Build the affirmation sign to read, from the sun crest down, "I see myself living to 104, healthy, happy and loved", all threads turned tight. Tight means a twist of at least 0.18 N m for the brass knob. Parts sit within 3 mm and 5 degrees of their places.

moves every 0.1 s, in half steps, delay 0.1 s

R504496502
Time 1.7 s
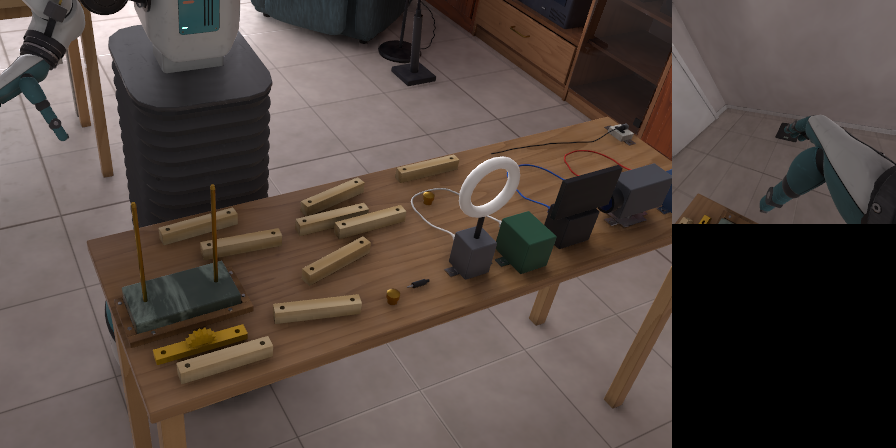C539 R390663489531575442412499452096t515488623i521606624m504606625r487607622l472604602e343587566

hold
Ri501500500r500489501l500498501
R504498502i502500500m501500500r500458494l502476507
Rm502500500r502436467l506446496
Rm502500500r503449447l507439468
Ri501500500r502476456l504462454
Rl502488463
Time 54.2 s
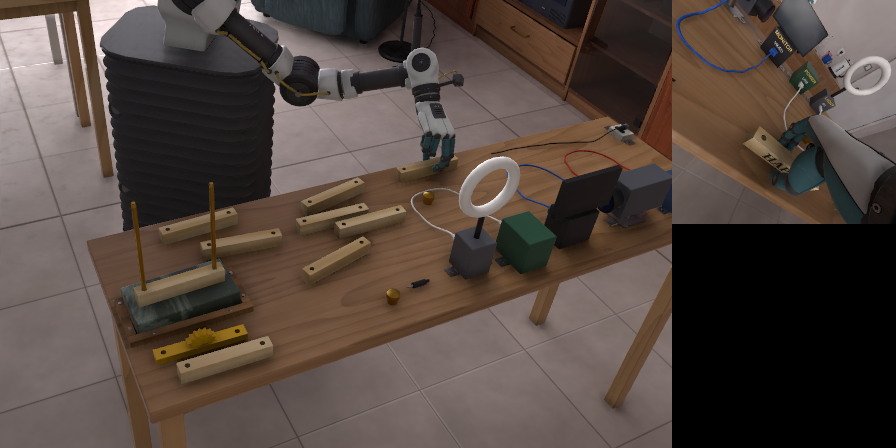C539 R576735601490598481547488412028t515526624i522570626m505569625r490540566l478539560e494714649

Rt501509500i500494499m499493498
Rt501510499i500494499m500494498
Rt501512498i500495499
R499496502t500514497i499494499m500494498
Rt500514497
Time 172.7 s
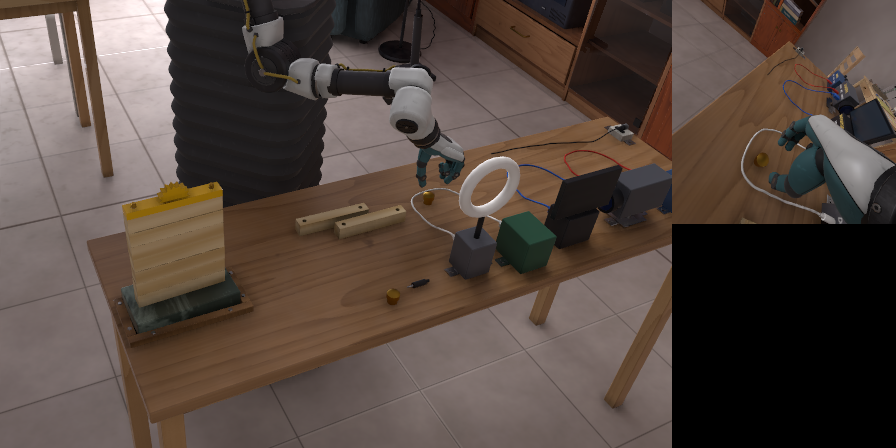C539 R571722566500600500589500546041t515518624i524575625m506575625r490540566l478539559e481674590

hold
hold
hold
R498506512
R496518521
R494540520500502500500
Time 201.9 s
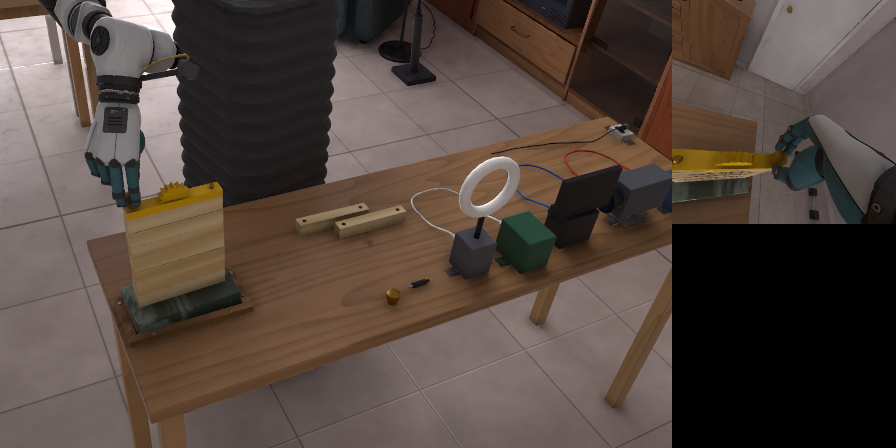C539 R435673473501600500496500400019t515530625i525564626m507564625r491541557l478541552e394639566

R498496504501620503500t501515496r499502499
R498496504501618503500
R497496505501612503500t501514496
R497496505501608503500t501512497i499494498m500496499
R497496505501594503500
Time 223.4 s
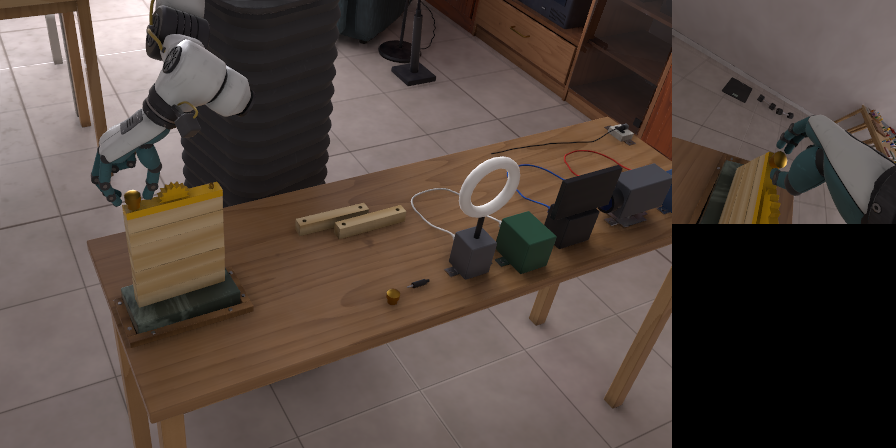C539 R435673473500600500406500465030t515524624i524569625m506569625r490541560l479539555e438647557

R499494502498384499500
R502494501498382499500r500500502l500500503
R503494504501384498500
R504494505501384498500r500499501
R505494503501390498500
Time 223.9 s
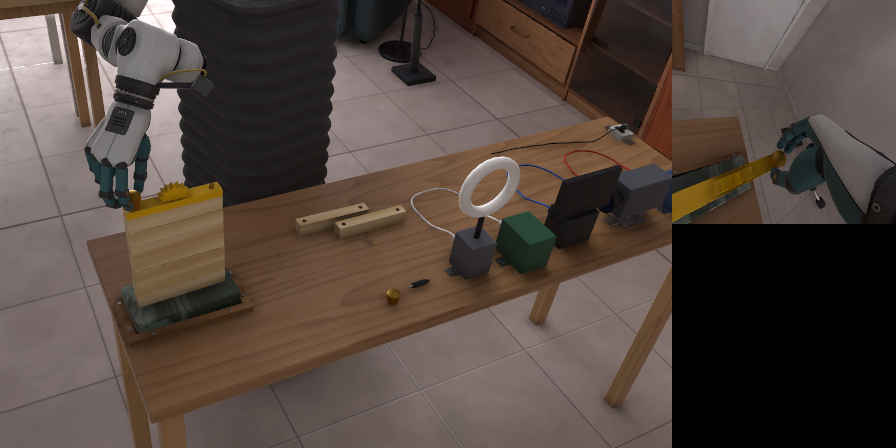C539 R435673473499600500479500402029t515525625i523569625m506569625r490541565l478539559e402645566

R504494502499404497500r500499501
R501494498499418497500
R499494497501428498500
R499494497501430498500
R498494499501430498500
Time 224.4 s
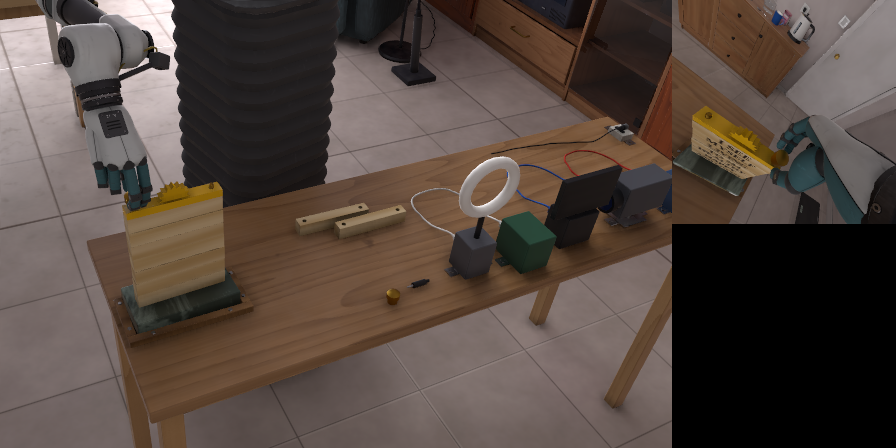C539 R435673473499600500556501417029t515525625i523569625m506569625r490540566l478539559e385624565

R500496500501428498500
R501496503498426499500
R503498504498428499500
R503496504499430502500
R504496505500438500500
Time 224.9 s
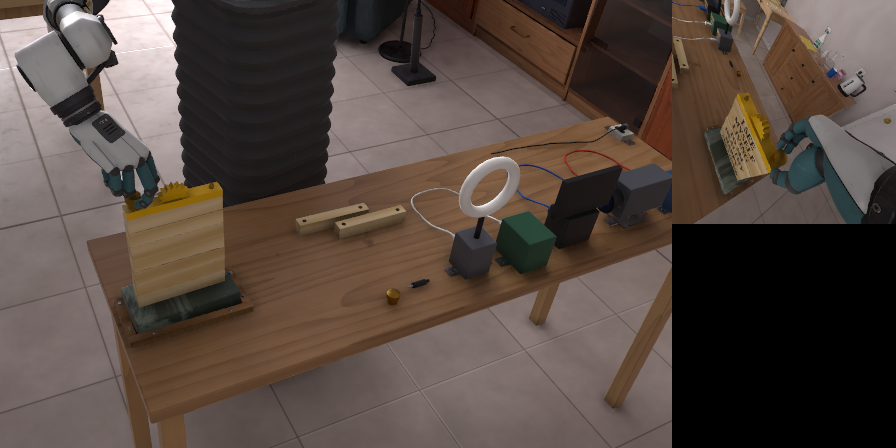C539 R435673472500600500593500464029t515525625i523569625m506569625r490540566l478539559e398629557

R504496505500460500500
hold
R499496506
R496494507499500502500
hold
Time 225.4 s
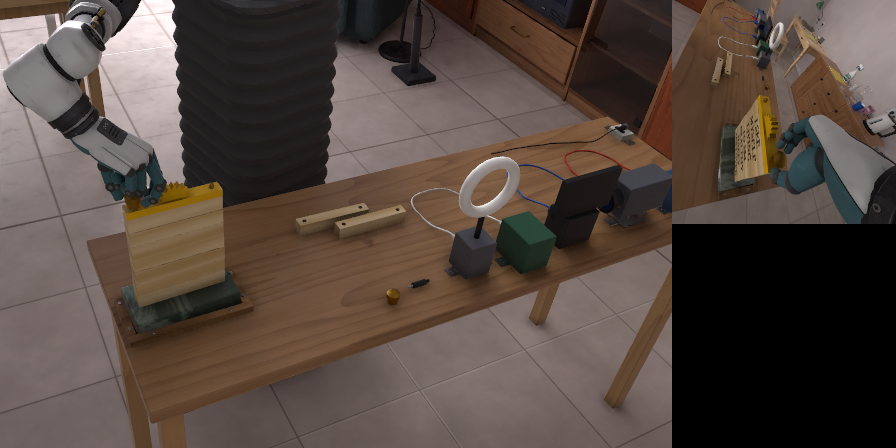C539 R436673472501600500600499493029t515525625i523569625m506569625r490540566l478539559e412628550

R500496504t500502500
Rt500506500i500496500m500496500
R502496505500502500500
R499496506t500505500i500496500m500496500
R499496506500502500500t500500499i500496500m500496500
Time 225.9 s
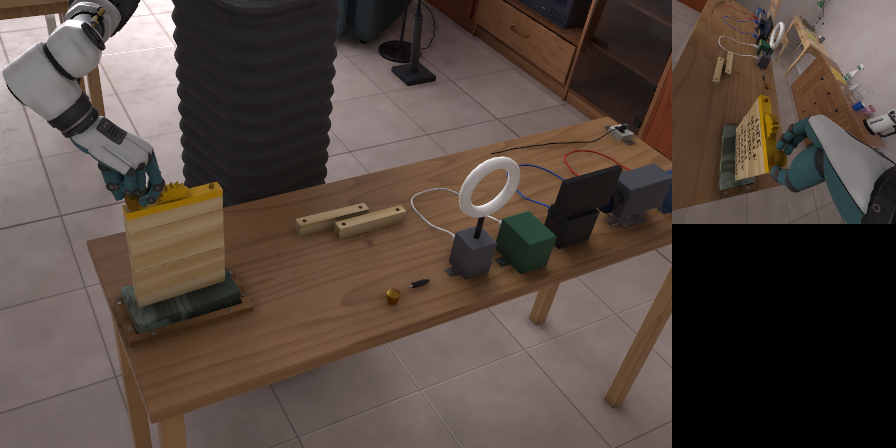C539 R435673472500600500600500493023t515528625i523566625m506566625r490540566l478539559e411628551

R500496504500504500500t500502499i500501500m501500500
R500496504500508500500t501507498i500498499m500498499r500500499
R498496504499526502500t501514497i499496499m500496498r500500497l501500497
R497496505499550502500t502516496i499493498m499494497
R499496506498566499500t502514496r500500497
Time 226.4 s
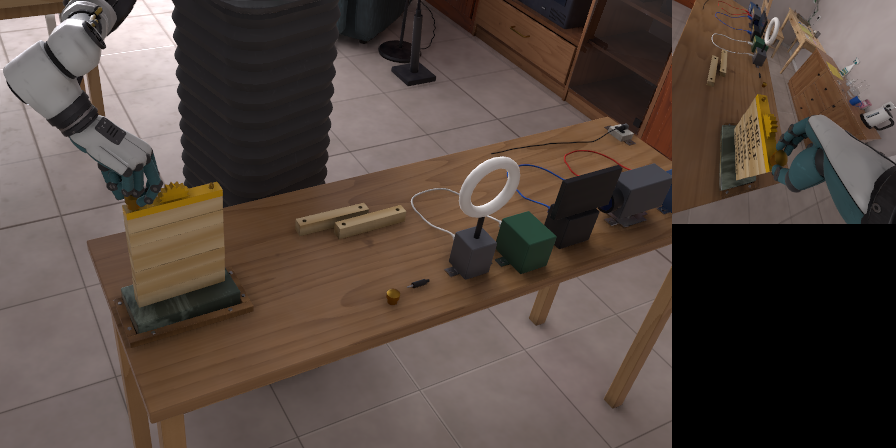C539 R435673472500600500599500485020t515530624i524565625m506565625r490540565l479539559e408629553

R500496504498570499500i499492498m500493498r500500497l501500498
R500496504500570500500l500500498
R503496504500572500500t502512497r500500497l500500498
R503496504498572499500r500500497l500500498
R503496504498572499500
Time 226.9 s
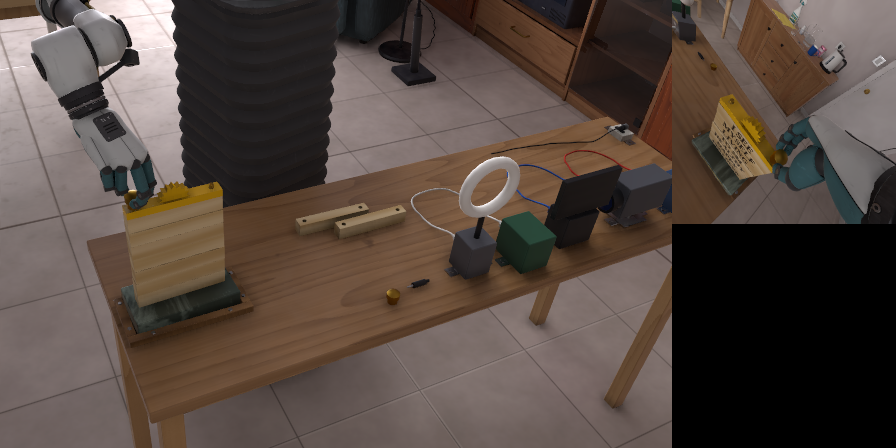C539 R435673473499600501574501433019t515532624i524566625m507565625r491540561l479539555e388625563

R501496503498574499500r499501497l500501498
R501496503500576500500
R501496503500590500500
R499496502500606500500
R497496501498616499500r500502499l500501499
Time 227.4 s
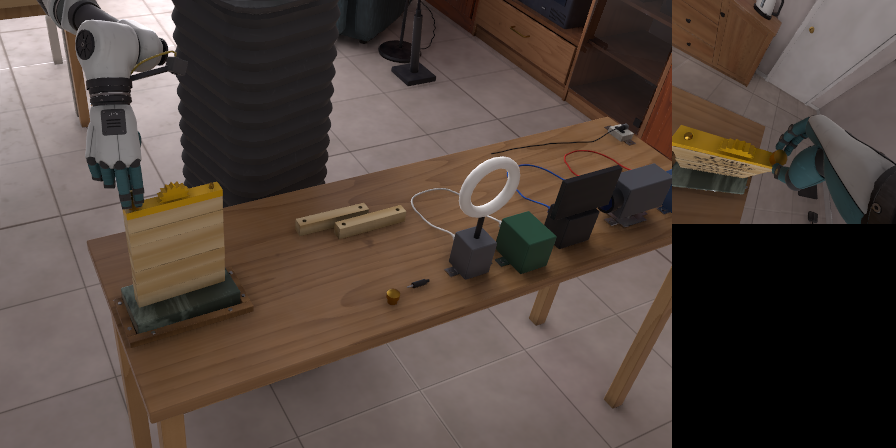C539 R435673473500600501517501401019t515531624i524565625m507565625r490541557l479540552e389632566

R499496502499618502500
R499496502501620503500
R499496502501618503500
R498496504501616503500
R498496504501610503500
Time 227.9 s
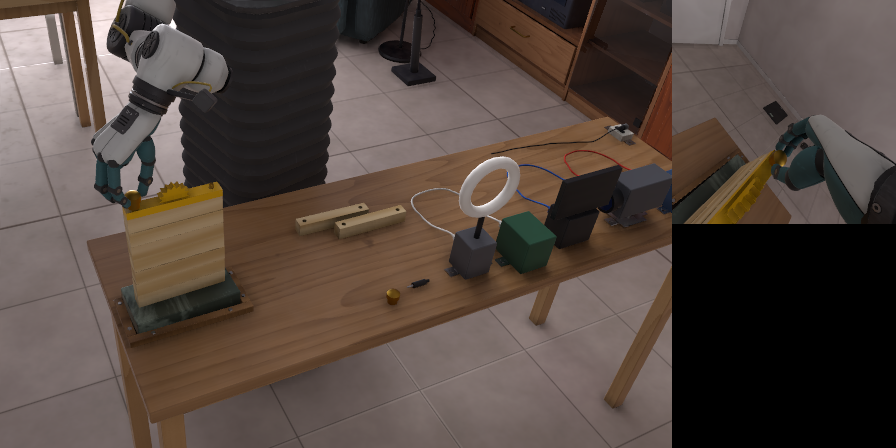C539 R435673473502600500426501433019t516530625i524564625m507563625r490542556l478541551e425651561

R497496505501598503500
R497496505500584504500
R495496504499572502500
R495496504499548502500
hold
